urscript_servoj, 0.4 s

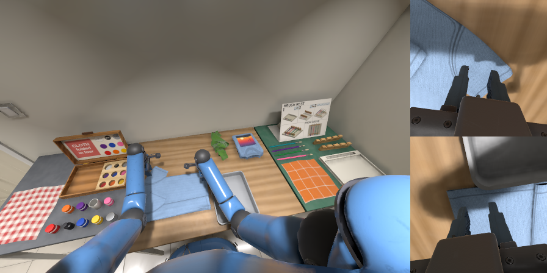R joints -20 12 95 -2 -104 109, 490 -73 67, 5 -2 -100, -100 -1 -5, 31. L joints 4 23 78 0 -101 86, 578 252 70, 1 0 -100, 100 0 1, 31. Torso joints 720. Base. Camera 109 -14 845, 66 -12 -74, -18 -98 0
servoj([-0.3520, 0.2050, 1.6530, -0.0348, -1.8182, 1.9062]) # right
rq_move(172) # right
servoj([0.0748, 0.4079, 1.3678, 0.0040, -1.7638, 1.5013]) # left
rq_move(172) # left
set_torso([0.720])
set_base([0.000, 0.000, 0.0000])

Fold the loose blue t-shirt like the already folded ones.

servoj([-0.3149, 0.2918, 1.4884, -0.0066, -1.7630, 1.8785]) # right
servoj([0.0447, 0.5352, 1.1130, 0.0030, -1.6395, 1.5310]) # left
